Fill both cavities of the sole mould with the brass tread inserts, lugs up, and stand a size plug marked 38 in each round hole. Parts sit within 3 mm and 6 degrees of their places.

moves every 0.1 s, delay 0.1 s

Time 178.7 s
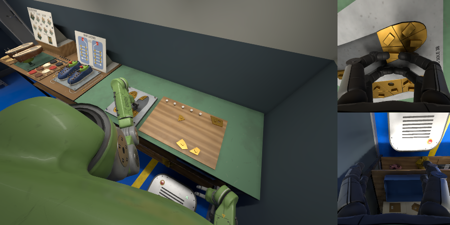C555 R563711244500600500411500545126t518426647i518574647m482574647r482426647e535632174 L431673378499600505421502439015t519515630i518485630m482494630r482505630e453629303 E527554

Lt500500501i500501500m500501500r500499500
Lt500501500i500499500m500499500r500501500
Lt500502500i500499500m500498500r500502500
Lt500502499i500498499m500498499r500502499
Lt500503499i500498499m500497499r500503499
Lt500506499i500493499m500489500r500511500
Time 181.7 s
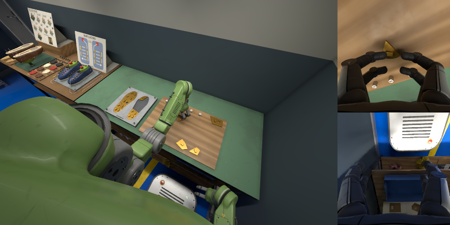C555 R562712244500600500411500545126t518426647i518574647m482574647r482426647e534632175 L524667364503600503443500582027t519521631i518478631m482479630r482522631e485624298 E527554

Le501500500
L500499499
hold
hold
hold
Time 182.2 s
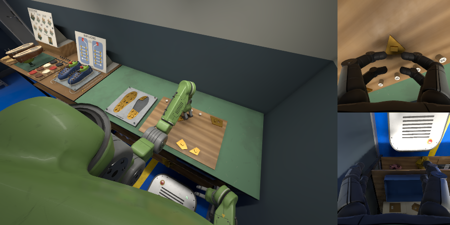C555 R562712244500600500411500545126t518426647i518574647m482574647r482426647e534632175 L529666363504600502451500587027t519521631i518478631m482479630r482522631e486624299 E527554

hold
L498500500
hold
hold
hold
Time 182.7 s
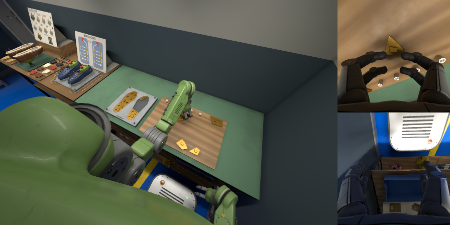C555 R562712244500600500411500545126t518426647i518574647m482574647r482426647e534632175 L528667363504600502450500587027t519521631i518478631m482479630r482522631e486624299 E527554

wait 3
L499502499
L500506499
L500512499
L500515499t500496500i500503500m500503500r500497500
L500513499501499499500t500494500i500505500m500505500r500495500
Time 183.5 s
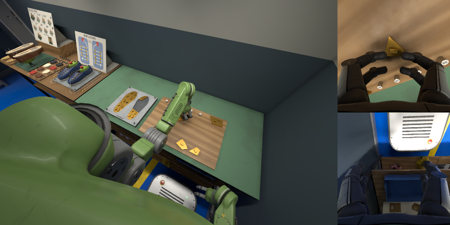C555 R562712244500600500411500545126t518426647i518574647m482574647r482426647e534632175 L528670363504600502450500587027t519521631i518478631m482479630r482522631e486625298 E527554

L500509499i500505500r500495500
L499506499t500497500i500505500m500505500r500495500
L499503499t500502500i500501500m500505500r500495500
Lm500505500r500495500
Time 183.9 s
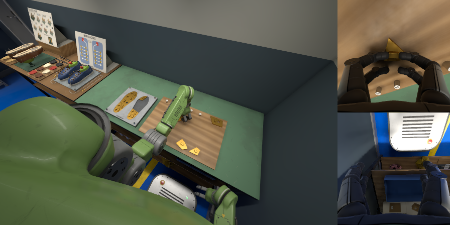C555 R562712244500600500411500545126t518426647i518574647m482574647r482426647e534632175 L528674363505600503450500586018t519516631i518483631m482484630r482516631e485627297 E527554

Lm500505500r500495500
Lm500505500r500495500
Lm500505500r500495500
Lm500505500r500495500
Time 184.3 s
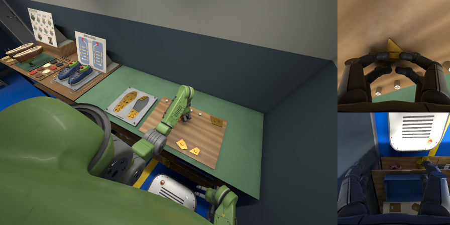C555 R562712244500600500411500545126t518426647i518574647m482574647r482426647e534632175 L528674363505600503450500586018t519518630i518484630m482490630r482510631e485627297 E527554

Lm500505500r500495500
Lt500495498i500506497m500505496r500495496
Lt500491496i500513494m500510492r500489492
Lt500488494i500517490m500515488r500485488
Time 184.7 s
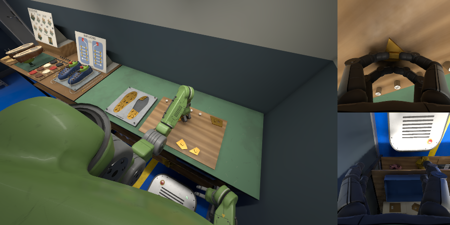C555 R562712244500600500411500545126t518426647i518574647m482574647r482426647e534632175 L528674363505600503450500586018t519517630i518484630m482494631r482506631e485627297 E527554

Li500517491m500514490r500486490
Lt500488495i500518491m500515491r500485491
L499495499
L499488499
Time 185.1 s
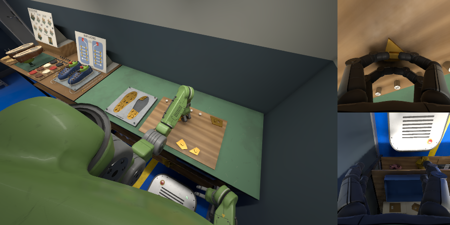C555 R562712244500600500411500545126t518426647i518574647m482574647r482426647e534632175 L528674363505600503450500586015t519515630i518484630m482495629r482505629e485627297 E527554

L495479503500501500500
L489474506500503500500
L479480512500505500500
L468489518499507500500
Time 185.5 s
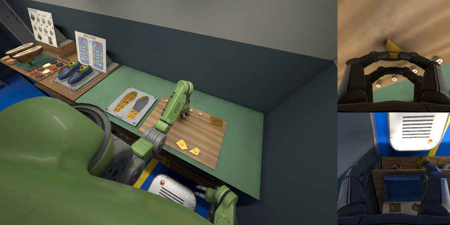C555 R562712244500600500411500545126t518426647i518574647m482574647r482426647e534632175 L526667364505600503452500587015t519515631i518484631m482495629r482505629e485624298 E527554

L459495525499509500500
L452498530500511500500
L449499531500512500500
L448499531500512501500
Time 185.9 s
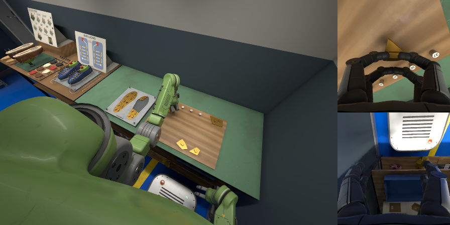C555 R562712244500600500411500545126t518426647i518574647m482574647r482426647e534632175 L507664376506600501466501594015t519515631i518484631m482495629r482505629e479621304 E527554

L448499531500512501500
L449498531500512500500
L449498531500511500500
L449499531501511501500
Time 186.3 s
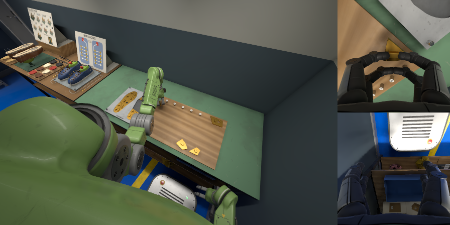C555 R563712244500600500411500545126t518426647i518574647m482574647r482426647e534632174 L487665388506600499481502598015t519515631i518484631m482495629r482505629e472616314 E527554

L453499528501511501500
L459499524501509500500
L470502518501507500500
L481507511501504501500
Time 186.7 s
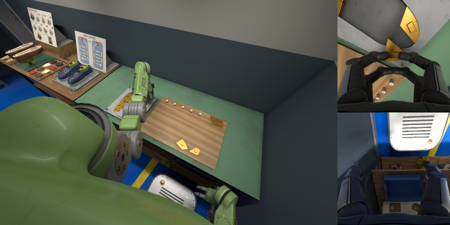C555 R563712244500600500411500545126t518426647i518574647m482574647r482426647e535632174 L465665402506600497498503600015t519515631i518484631m482495629r482505629e464608325 E527554

L491509505501502501500
L498509501
hold
hold
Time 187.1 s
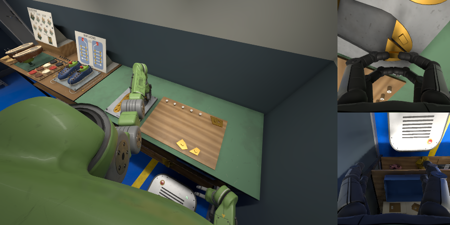C555 R563712244500600500411500545126t518426647i518574647m482574647r482426647e535632174 L461669404506600497502503600015t519515631i518484631m482495629r482505629e461607329 E527554

hold
hold
L500499499
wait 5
L501498498
hold
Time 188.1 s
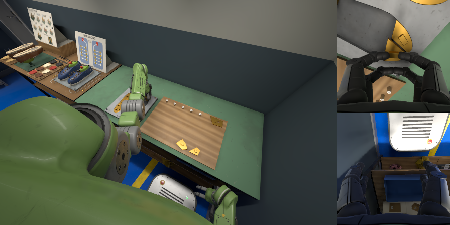C555 R563712244500600500411500545126t518426647i518574647m482574647r482426647e535632174 L461669404506600498501502600015t519515631i518484631m482495629r482505629e461607328 E527554

L501498498
hold
L501498499
hold
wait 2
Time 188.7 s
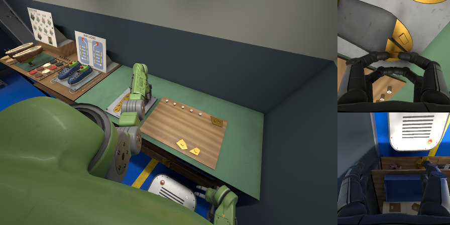C555 R563712244500600500411500545126t518426647i518574647m482574647r482426647e535632174 L461669404506600498501502600015t519515631i518484631m482495629r482505629e461607328 E527554

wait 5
L501500499500502500500
L501502499500504499500t500489493i501519489r500485490
L501502499
hold
L500502499
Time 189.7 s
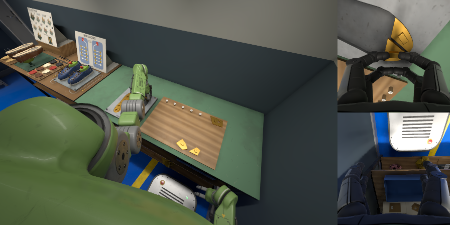C555 R563712244500600500411500545126t518426647i518574647m482574647r482426647e535632174 L462670404507600497505502600015t519515631i518484631m482495629r482505629e461607329 E527554

L500504498
L500503498
hold
hold
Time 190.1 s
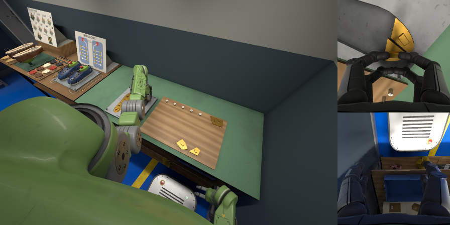C555 R563712244500600500411500545126t518426647i518574647m482574647r482426647e535632174 L461672404506600497505502600015t519515631i518484631m482495629r482505629e461608328 E527554

L501498499
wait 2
L501500501
L502501502
L502501502
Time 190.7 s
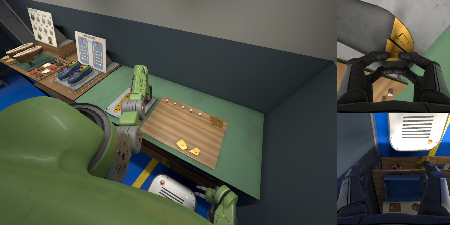C555 R563712244500600500411500545126t518426647i518574647m482574647r482426647e535632174 L462672404506600497505502600015t519515631i518484631m482495629r482505629e461608329 E527554

L501501500t499492495i501515492m500511493r500488493
L500501499t500497499i500505498m500504498r500496498
Lt500501500i500500501m500499500r500501500
Lt500502500i500499500
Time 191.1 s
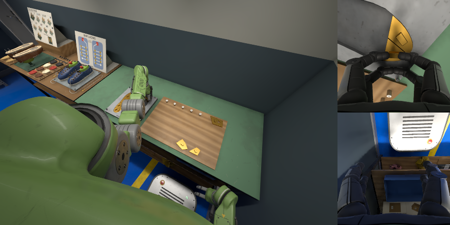C555 R563712244500600500411500545126t518426647i518574647m482574647r482426647e535632174 L462673405506600497505502600015t519515630i518484631m482494629r482505630e461607330 E527554

Lt500502500i500499500m500499500r500501500
Lt500502500i500498500m500498500r500502500
Lt500505500i500495500m500493500r500507500
Lt500507500i500492499m500489500r500512500
Lt500507500i500492499m500490500
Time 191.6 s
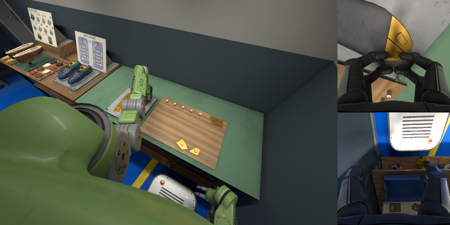C555 R563712244500600500411500545126t518426647i518574647m482574647r482426647e535632174 L462673405506600497505502600022t519518630i518481631m482491630r482509630e461607330 E527554

Li500496500m500493501
L500498498t500503501i500501500
L501493498t499501501i500504500
L502488498500499500500t500494500i500502500m500502500r500498500
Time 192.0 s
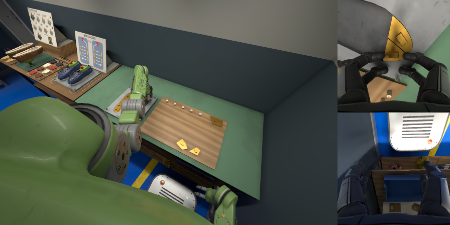C555 R563712244500600500411500545126t518426647i518574647m482574647r482426647e535632174 L462673405506600497505502600035t519525630i518475630m482481630r482519630e461607330 E527554

L509484496500497500500t500492500i500505500
L518482493500494500500
L531488488500490500500i500505500
L542495484500487500500t500499498i500503498m500505498r500496498
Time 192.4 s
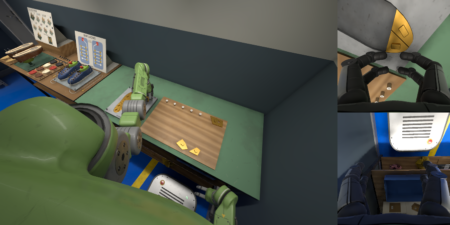C555 R563712244500600500411500545126t518426647i518574647m482574647r482426647e535632174 L466667404506600498500502600023t519518631i518480630m482482630r482518630e463608328 E527554

L551499481500485500500t500500499i500501500m500500501r500500501
L556499479500483500500t500499499i500504499m500504499r500496499
L557500478500482500500t500500501i500500501m500498501r500502501
L557499478500482500500
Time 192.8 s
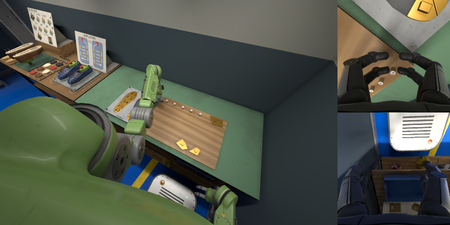C555 R563712244500600500411500545126t518426647i518574647m482574647r482426647e535632174 L487666396506600500478501597019t519517630i518483630m482484630r482516630e472614320 E527554

L557499478499482500500
L557500479499482500500
L557500479500482500500
L557499478500482499500
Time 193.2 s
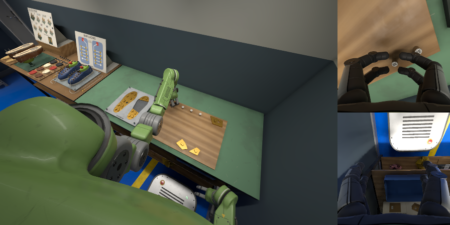C555 R562712244500600500411500545126t518426647i518574647m482574647r482426647e534632175 L512666388505600502452501588019t519518630i518483630m482483630r482517630e483617315 E527554

L556499478500481499500
L555499478500481500500
L556499478500482500500
L556499477500482499500
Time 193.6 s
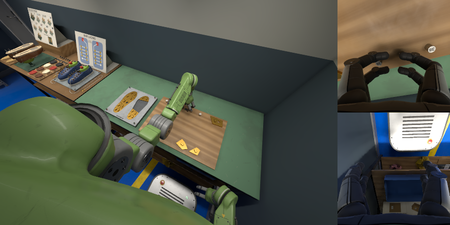C555 R562712244500600500411500545126t518426647i518574647m482574647r482426647e534632174 L533667379504600503432501573019t519518630i518483630m482483631r482517630e494617312 E527554

L555499477500482499500
L555499478500482500500
L555499478500482500500
L553499478501482499500
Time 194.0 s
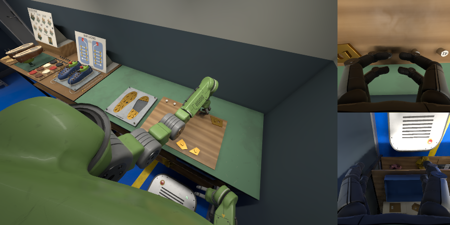C555 R562712244500600500411500545126t518426647i518574647m482574647r482426647e534632174 L561666369502600504413500549019t519518630i518483630m482483631r482517630e508613310 E527554

L546499480501484499500
L537498483500487499500
L525498489500491499500
L515499494500495499500
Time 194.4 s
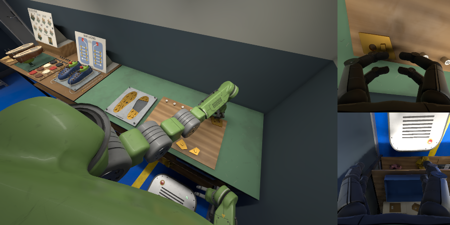C555 R562712244500600500411500545126t518426647i518574647m482574647r482426647e534632175 L581666360500600505404499527019t519518630i518483630m482483631r482517630e521603309 E527554

L506499498500498499500
hold
hold
hold
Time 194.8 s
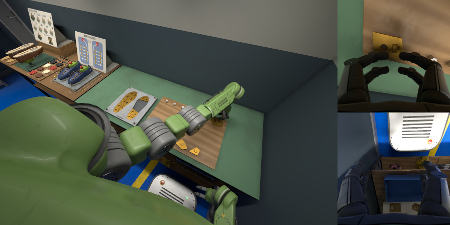C555 R562712244500600500411500545126t518426647i518574647m482574647r482426647e534632174 L586666359500600505403499522019t519518630i518483630m482483631r482517630e524599309 E527554

hold
hold
L498500500
L497500500
hold
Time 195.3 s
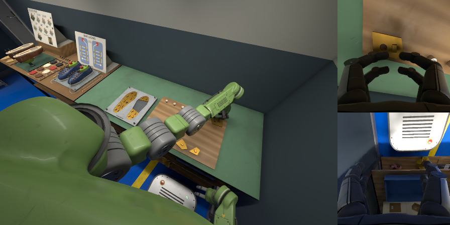C555 R562712244500600500411500545126t518426647i518574647m482574647r482426647e534632175 L586667359501600505403500523019t519518630i518483630m482483631r482517630e524600309 E527554

hold
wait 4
L499502499
L499506499
L499512499500501500500
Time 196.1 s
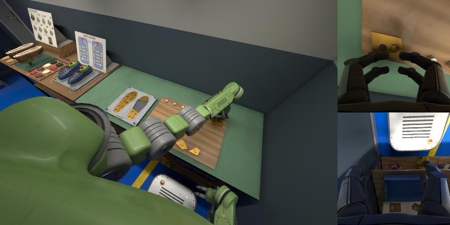C555 R562712244500600500411500545126t518426647i518574647m482574647r482426647e534632175 L586667359501600505403500523019t519518630i518483630m482483631r482517630e524600309 E527554

L499515499500502499500t500497500i500502500m500503500r500497500
L499513499t500495500i500504500m500505500r500495500
L499509499t500495500i500504500m500505500
L498505499t500496500i500505500m500505500r500495500
